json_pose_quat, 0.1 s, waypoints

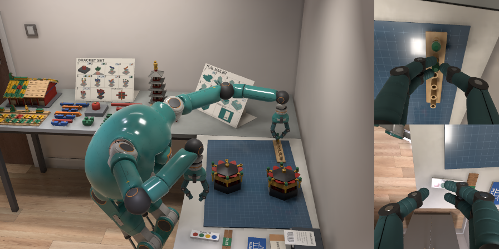R 406 -205 923, 0 0 -100, 94 35 0, 24, tips 0 -21 145, 12 20 146, -12 20 147. L 581 535 826, 0 0 -100, 94 35 1, 5, tips 0 13 146, 12 -8 147, -12 -11 146. Base. Camera 944 -1391 2008, -37 78 -50, 91 41 -3
{"right": {"position": [0.406, -0.205, 0.923], "rotation": [0.002, 0.569, 0.822, 0.000], "gripper": 0.024, "thumb": [0.000, -0.021, 0.145], "index": [0.012, 0.020, 0.146], "middle": [-0.012, 0.020, 0.147]}, "left": {"position": [0.581, 0.535, 0.826], "rotation": [0.001, 0.572, 0.820, 0.003], "gripper": 0.005, "thumb": [0.000, 0.013, 0.146], "index": [0.012, -0.008, 0.147], "middle": [-0.012, -0.011, 0.146]}, "base": [0.000, 0.000, 0.000]}

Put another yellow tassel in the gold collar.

{"right": {"position": [0.406, -0.204, 0.922], "rotation": [0.000, 0.569, 0.822, 0.000], "index": [0.012, 0.019, 0.146]}, "left": {"position": [0.580, 0.534, 0.851], "rotation": [0.001, 0.576, 0.817, 0.004], "gripper": 0.000, "thumb": [0.000, 0.007, 0.144], "index": [0.012, -0.004, 0.145], "middle": [-0.012, -0.007, 0.145]}}
